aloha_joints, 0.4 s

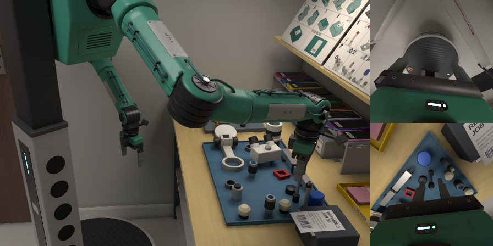R joints -28 61 20 87 65 -79 59, 347 -704 907, -2 -1 -100, -95 -31 2, 34. L joints 38 18 -115 87 33 -59 99, 269 46 652, 0 0 -100, 0 -100 0, 110. Torso joints 812. Base. Camera -518 -1132 1494, 62 66 -43, 73 -68 2
[0.671, 0.310, -2.004, 1.526, 0.570, -1.035, 1.724, 1.00, -0.488, 1.073, 0.347, 1.513, 1.127, -1.382, 1.037, 0.31, 0.812, 0.000, 0.000, 0.000]

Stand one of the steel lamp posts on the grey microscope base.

[0.671, 0.310, -2.004, 1.525, 0.570, -1.035, 1.724, 1.00, -0.497, 1.077, 0.361, 1.522, 1.131, -1.391, 1.039, 0.00, 0.812, 0.000, 0.000, 0.000]
